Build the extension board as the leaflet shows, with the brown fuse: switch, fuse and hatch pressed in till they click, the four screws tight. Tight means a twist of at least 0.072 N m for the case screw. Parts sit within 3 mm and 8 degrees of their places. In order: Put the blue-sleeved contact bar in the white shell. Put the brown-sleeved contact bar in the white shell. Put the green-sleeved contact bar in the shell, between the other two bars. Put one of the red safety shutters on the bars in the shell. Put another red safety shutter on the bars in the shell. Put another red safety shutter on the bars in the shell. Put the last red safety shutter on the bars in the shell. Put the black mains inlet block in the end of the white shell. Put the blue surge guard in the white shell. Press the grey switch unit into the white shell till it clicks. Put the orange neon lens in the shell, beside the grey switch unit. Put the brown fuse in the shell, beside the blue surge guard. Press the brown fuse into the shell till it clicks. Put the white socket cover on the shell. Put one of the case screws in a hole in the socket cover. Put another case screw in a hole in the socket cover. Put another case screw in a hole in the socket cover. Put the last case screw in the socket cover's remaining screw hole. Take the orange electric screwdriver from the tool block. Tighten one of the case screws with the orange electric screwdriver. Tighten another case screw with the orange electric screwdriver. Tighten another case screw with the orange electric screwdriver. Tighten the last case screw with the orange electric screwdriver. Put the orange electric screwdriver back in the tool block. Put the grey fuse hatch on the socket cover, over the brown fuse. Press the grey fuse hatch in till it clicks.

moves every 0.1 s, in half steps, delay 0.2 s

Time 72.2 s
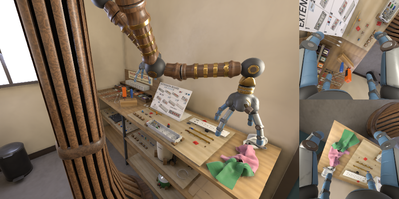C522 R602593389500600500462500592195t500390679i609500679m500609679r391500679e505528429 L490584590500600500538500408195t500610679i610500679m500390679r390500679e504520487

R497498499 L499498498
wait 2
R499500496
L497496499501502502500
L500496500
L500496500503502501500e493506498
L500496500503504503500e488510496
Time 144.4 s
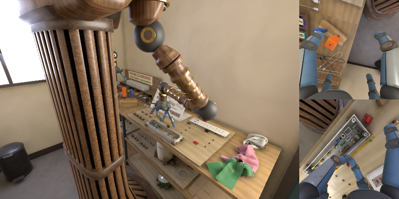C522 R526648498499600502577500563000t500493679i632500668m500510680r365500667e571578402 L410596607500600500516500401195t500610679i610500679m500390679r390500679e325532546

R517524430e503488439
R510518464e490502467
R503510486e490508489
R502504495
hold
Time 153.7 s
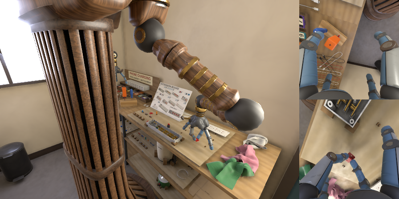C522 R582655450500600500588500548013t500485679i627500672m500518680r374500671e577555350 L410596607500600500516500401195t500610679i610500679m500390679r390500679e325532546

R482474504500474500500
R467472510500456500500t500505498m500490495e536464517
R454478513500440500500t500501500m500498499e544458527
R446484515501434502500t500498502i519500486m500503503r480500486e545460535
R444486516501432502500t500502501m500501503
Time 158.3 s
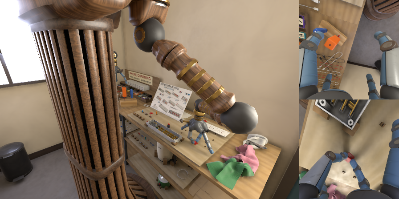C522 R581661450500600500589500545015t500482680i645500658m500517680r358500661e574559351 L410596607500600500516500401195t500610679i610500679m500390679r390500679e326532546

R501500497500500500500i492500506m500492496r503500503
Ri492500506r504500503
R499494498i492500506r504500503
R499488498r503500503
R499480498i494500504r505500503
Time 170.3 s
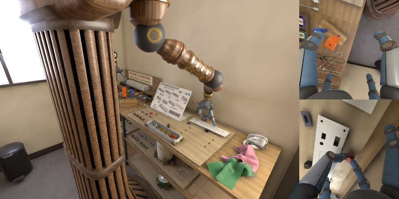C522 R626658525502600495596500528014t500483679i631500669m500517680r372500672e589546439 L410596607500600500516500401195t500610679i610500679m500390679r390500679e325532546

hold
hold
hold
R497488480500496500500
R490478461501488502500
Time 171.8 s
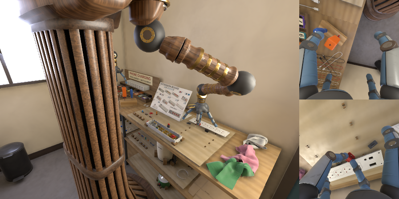C522 R598649491503600499547500588014t500483679i627500671m500517680r371500671e600541396 L410596607500600500516500401195t500610679i610500679m500390679r390500679e325532546

R404500448501444502500e507480478
R404500452499444503500
R402500459499444503500
R400502464501444502500
R397504469500444500500
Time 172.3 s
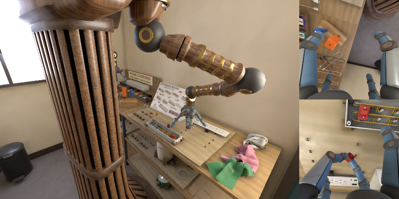C522 R575649478503600501500499600014t500483679i626500672m500517680r371500671e601536387 L410596607500600500516500401195t500610679i610500679m500390679r390500679e325532546

R397504474500444500500
R398508482500450500500
R403510491500456500500e497514563
R427514499500472500500e495518555
R456514503
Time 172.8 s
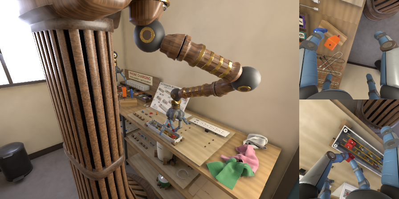C522 R544650471502600503447499585014t500483679i626500672m500517680r371500671e602535394 L410596607500600500516500401195t500610679i610500679m500390679r390500679e325532546

R479512501501498502500
hold
R499500498
hold
hold
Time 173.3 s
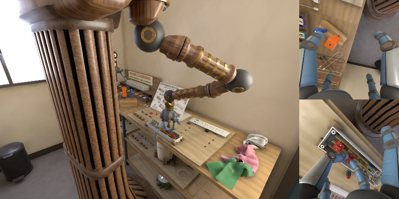C522 R535653472502600504439498579014t500483679i626500672m500517680r371500671e600540401 L410596607500600500516500401195t500610679i610500679m500390679r390500679e325532546

hold
hold
R501506497
R501514497497498499500
R501514497
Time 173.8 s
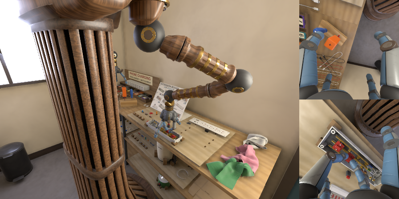C522 R535653472502600504439498579014t500483679i626500672m500517680r371500671e600540402 L410596607500600500516500401195t500610679i610500679m500390679r390500679e325532546

R499508498500500500500
hold
R501502496
hold
hold
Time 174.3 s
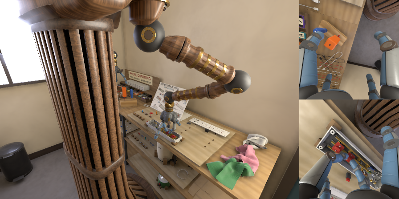C522 R535656472502600503439499579014t500483679i626500672m500517680r371500671e600541403 L410596607500600500516500401195t500610679i610500679m500390679r390500679e325532546

hold
L507504485500502500500t500494500i494500500m500506500r506500500
R499502498t500503498m500494497r495500497 L515510471500504500500t500489500i489500500m500511500r511500500
Rt500501499m500498499r498500499 L524512466500508500500t500489500i488500500m500512500r512500500
Rt500499500m500501500r501500500 L530510466500512500500t500491500i489500500m500511500r511500500
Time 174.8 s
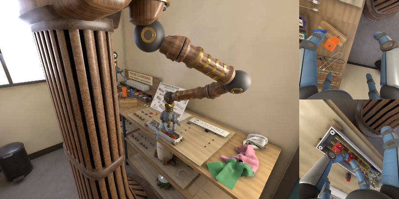C522 R535656472502600503439499579014t500483679i626500672m500517680r371500671e600541403 L411597605500600500515500401193t500606679i606500679m500394679r394500679e325532546

Rt500499500m500502500r502500501 L534512466500514500500t500494500i489500500m500511500r511500500
Rt500498500m500502500r501500501 L534512466500516500500t500495500i489500500m500511500r511500500
Rt500498500m500502500 L534512471500518500500t500495500i489500500m500511500r511500500e514502514
R501496497t500497500m500503500 L537510472500518500500t500493500i489500500m500511500r511500500e518500519
R501484497t500498500i509500494r493500495 L537510472500516500500t500492500i489500500m500511500r511500500e520504518
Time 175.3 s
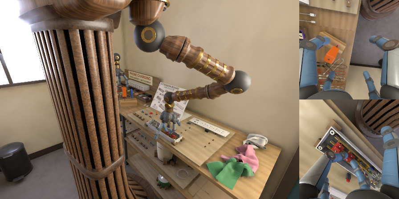C522 R535656472502600503439499579018t500481679i626500672m500519680r371500671e599541403 L419601598500600500504500400164t500594679i590500679m500410679r410500679e328536546

R505472496t500499500i514500491m500502499r490500492 L537512472500516500500t500491500i489500500m500511500r511500500
R520458486i514500490m500500499r487500490 L537510472500516500500t500491500i488500500m500512500r512500500
R544450475i511500491 L539510473500516500500t500491500i488500500m500512500r512500500
R568458464i507500494r493500494 L539510473500516500500t500491500i488500500m500512500r512500500
R582474455i505500496r496500496 L539512473500518500500t500491500i488500500m500512500r512500500
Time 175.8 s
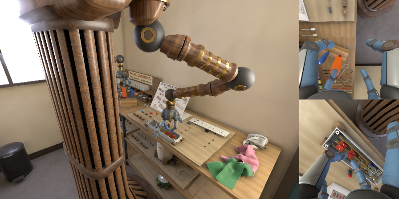C522 R539649470502600503439499579023t500479679i639500663m500521679r360500663e601537401 L430605590500600500486500401132t500580679i571500679m500429679r429500679e333537551

R589484452499500503500i503500498 L540512475500516500500t500491500i488500500m500512500r512500500
R589486452r496500496 L540510475499516498500t500489500i488500500m500512500r512500500e529504521
R590488454498500501500 L539510477499516498500t500488500i487500500m500513500r513500500e527502522
R590490454 L539512479502516499500t500488500i487500500m500513500r513500500
R590490454e490466433 L539512479502516499500t500487500i487500500m500513500r513500500
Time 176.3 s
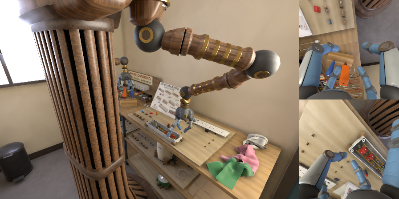C522 R561643459501600502439499579023t500479679i646500658m500521679r358500661e606518384 L441608584500600500471500404099t500565679i554500679m500446679r446500679e339539556

R591490452e485474431 L539512477500518500500t500487500i487500500m500513500r513500500
R589492452e482484432 L539512477500518500500t500487500i487500500m500513500r513500500
R590492454500500500500e479492437 L537512480500516500500t500487500i487500500m500513500r513500500
R589492452498500501500e485482454 L538512482499516498500t500487499i487500499m500513499r513500499
R589492452e484488457 L540512481499516498500t500487499i493500499m500507499r507500499
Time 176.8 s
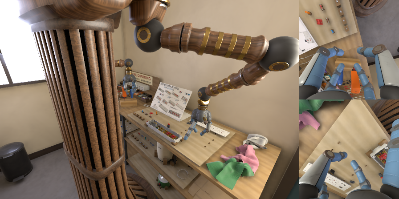C522 R587641447501600502439499579023t500479679i646500658m500521679r358500661e604508366 L452612579500600500456500410060t500545679i535500680m500465679r465500679e348540561

R588492455e480504456 L540514481500516500500t500487499i494500499m500506499r506500499
R588492455e485494465 L538514482500516500500t500489500m500504500r504500500
R590492454e494484483 L538512482500516500500t500499499i494500498m500506498r506500498
R590492454 L538514482499518498500t500491494i480500490m500520490r520500490
R588492455498500501500 L539514484501518497500t500497500i499500500m500500501r500500501
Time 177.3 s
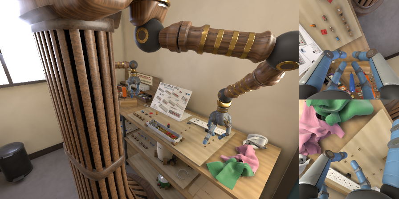C522 R612639434500600501438499579023t500479679i646500658m500521679r358500661e599505353 L463616574499600500442500418030t500526678i524500679m500476679r476500679e358542566

R585492454 L539516484502516499500t500491497i491500495m500510495r510500495
R585490454 L539516486500516500500t500485493i483500489m500518488r518500488
R580490458e501502502 L538516486500516500500t500502503i507500504m500493503r493500503
R561492469e502502506 L538516486499516498500t500502501i501499501m500500501r499499500
R539494479e502504506 L538518486499516498500t500508505i512499506m500488506r487499506
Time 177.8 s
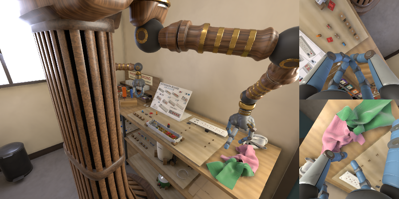C522 R636637422499600500438499579023t500479679i646500658m500521679r358500661e597502349 L475620570499600500430500429005t500514673i510501672m500490672r491501672e369544570

R517496489e501504504 L536518487500516500500
Re505498507 L536520489502518499500r492500504
L536520489501518497500t500501501i504500502
L536522489499516498500
L535522491499516498500e545500507
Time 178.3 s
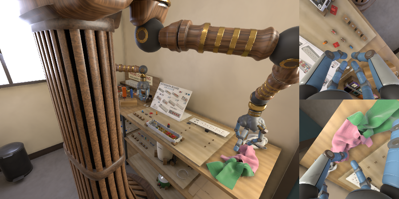C522 R644637418500600500438500579023t500479679i646500658m500521679r358500661e598502349 L486626566499600500419500441025t500523679i522500678m500478678r478500678e381545573

L533526492500516500500
L531528493502516499500
L530530493501518497500
L528532496499518498500
L525536497500516500500
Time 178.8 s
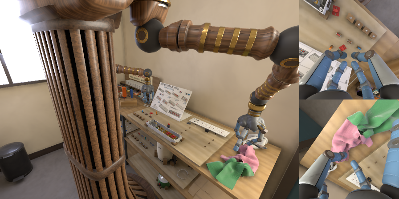C522 R644637418500600500438500579023t500479679i646500658m500521679r358500661e598502350 L496633564499600500411500455026t500523679i523500679m500478679r477500679e392547575

L520538497502514499500
L516540498501512497500
L510542498499510498500e521510494
L506542500499510498500
L504536501
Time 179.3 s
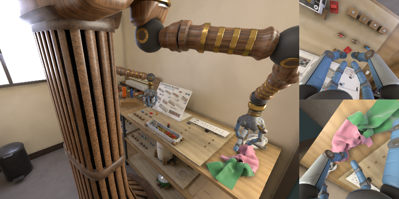C522 R644637418500600500438500579023t500479679i646500658m500521679r358500661e598502350 L502644564500600500405500467026t500523679i523500679m500478679r477500679e401550574

L502530499502504499500
L500518500
L499506498
hold
L497500499
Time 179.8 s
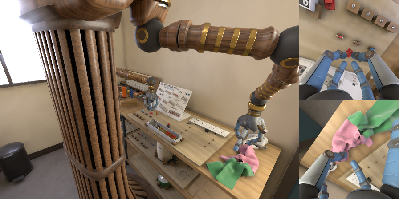C522 R644637418500600500438500579023t500479679i646500658m500521679r358500661e598502350 L504652564500600500404500472026t500523679i523500679m500478679r477500679e404552572

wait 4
R496498499 L496498501
R494496502 L494500502
hold
hold
L498498501
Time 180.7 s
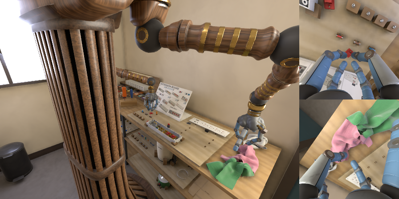C522 R644636419500600500438500579023t500479679i646500658m500521679r358500661e598502350 L504653564500600501404500472026t500523679i523500679m500478679r477500679e404552572

hold
L497504499
L499516498499502498500
L499526498
L499532498
L499530498500500500500
L497522499
